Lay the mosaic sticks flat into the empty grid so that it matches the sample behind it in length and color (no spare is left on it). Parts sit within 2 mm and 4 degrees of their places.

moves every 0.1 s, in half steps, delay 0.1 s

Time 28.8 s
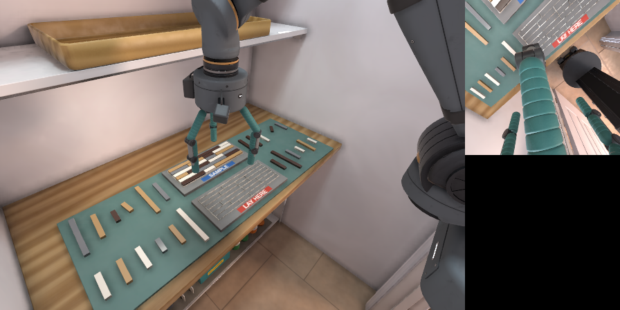C537 R499584360499600500570500571128e545486332

hold
R500504500
R500516500e500516500
R500532500e500532500
R500544500e500542500
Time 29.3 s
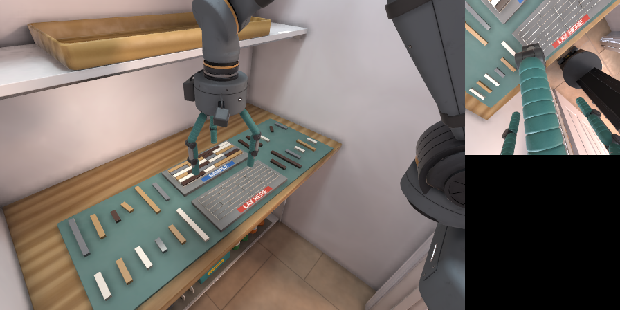C537 R499587360499600500570500571128e545487333

R499552499e497544500
R500546500e497542500
R500538500e500538500
R500538500e500538500
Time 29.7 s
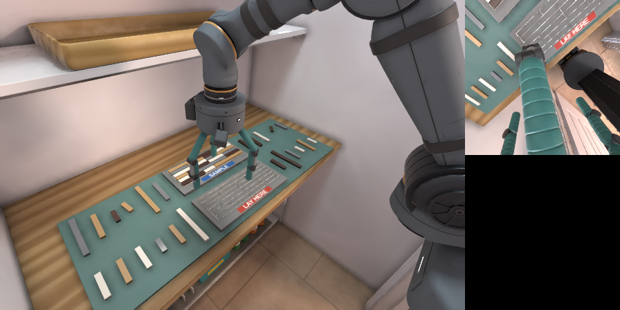C537 R499597360500600500570500571128e544497333

R500538500e500538500
R500538500e500538500
R500538500e500538500
R500536500e500538500
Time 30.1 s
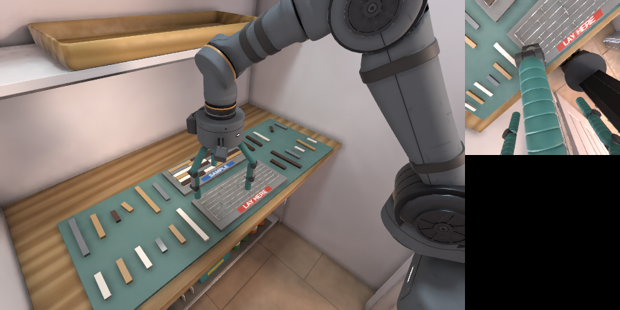C537 R499606360500600500570500571128e544505333

R500530500e504536498
R500516500e504528498
hold
hold
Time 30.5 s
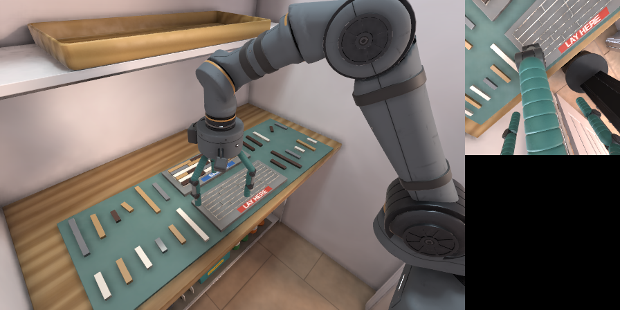C537 R499611360499600500570500571128e545513332

hold
hold
R500502503500500500460
R506506520501498501460
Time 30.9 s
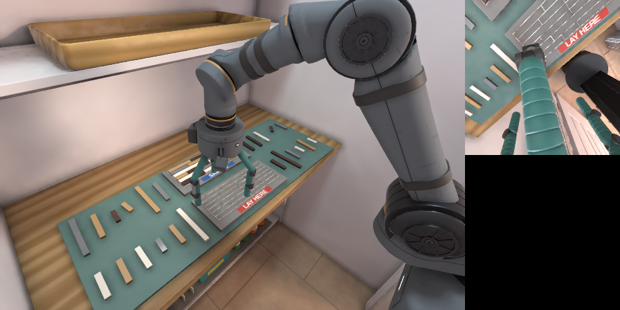C537 R499611360500600500570500571128e545513332

R513510542504494501460
R520516569504492501460
R524522588506490503460
R527524594509490503460
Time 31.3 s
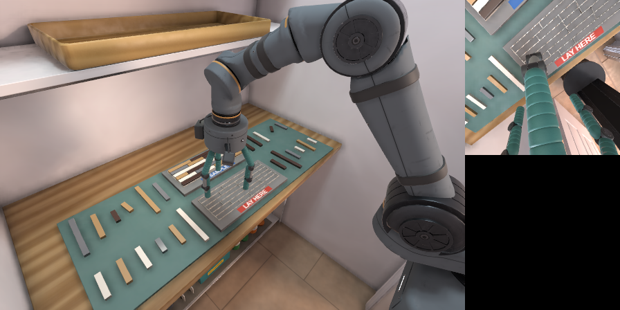C537 R502613372499600503566499575102e546514337

R527522594509488503460
R527522594507488504460
R525522595507490504460
R525522595510490504466
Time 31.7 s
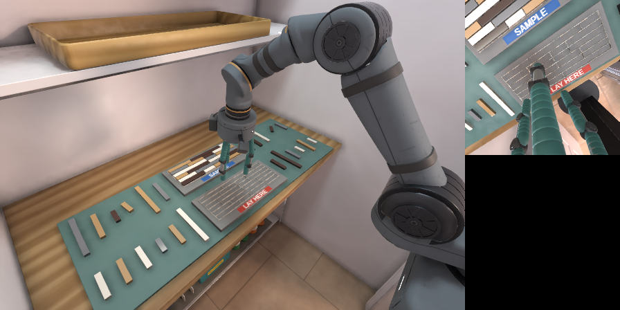C537 R508619393496600508560496580066e548517349

R525522593510488504500
R527522591507488504500
R525522593507488504500
R525524595509488505500
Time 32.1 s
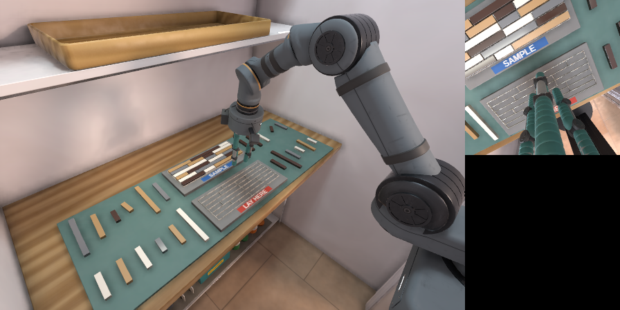C537 R514623414493599514552492585037e551522362

R524524594509490505500
R525524595509490505500
R525526593507488507500
R525526593507488507500
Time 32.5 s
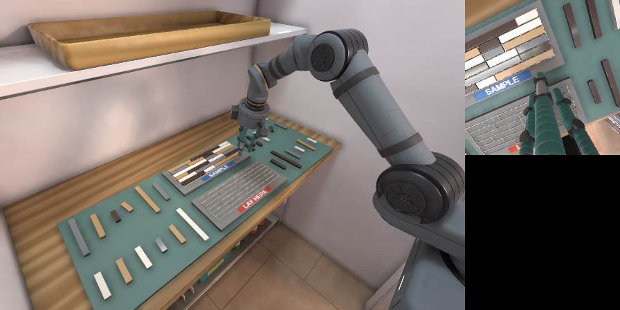C537 R519629435488598518545489589037e556530375

R525526595509488505500
R524526594509488505500
R524528588507490507500
R519526570506492505500
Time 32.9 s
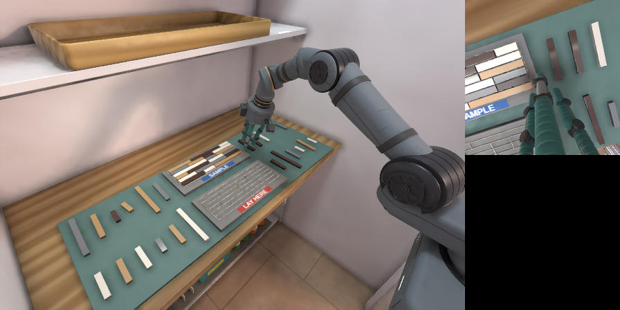C537 R525635455483596521537486592037e562541389

R510522548506494505500
R501512523
hold
hold
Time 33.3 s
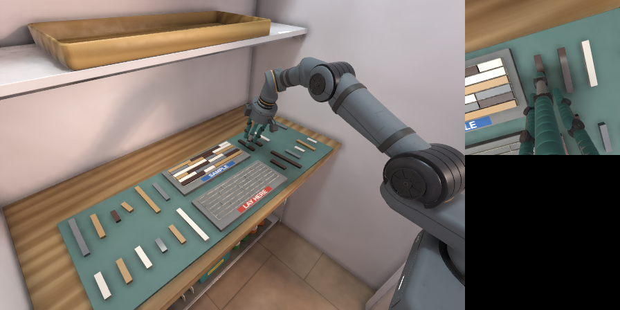C537 R528639464480595523534485593037e566550396

R500500500
R499504501
R493514507
R490522513
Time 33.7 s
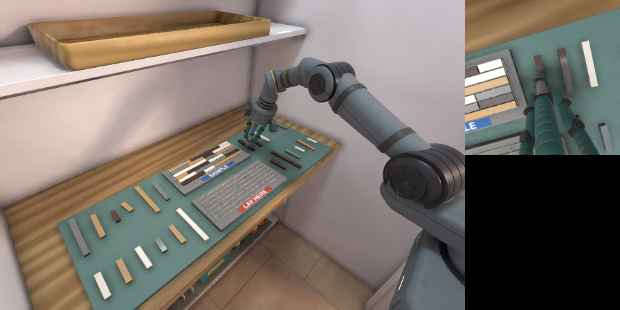C537 R527639464480595524534484593037e566550396

R493524510
R499520504
R500512500
R500508500500500500492
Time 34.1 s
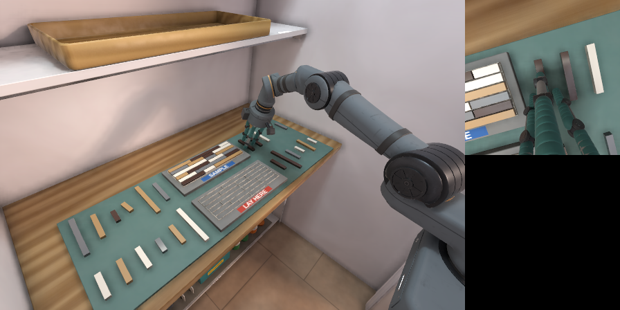C537 R526644466480595523534485593037e565557398

R501506499
R504504498500500500477
R503500497
R501500496
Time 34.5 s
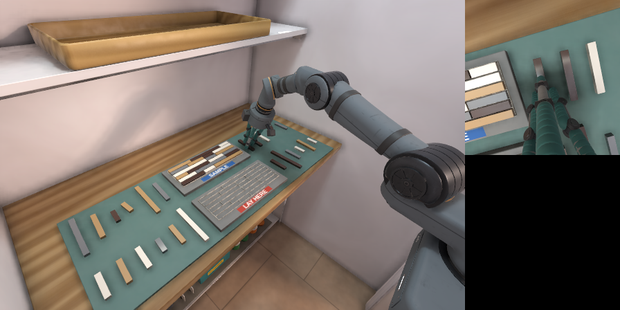C537 R527645466480595523534485593020e566557398

hold
hold
hold
R511498491
R521494478
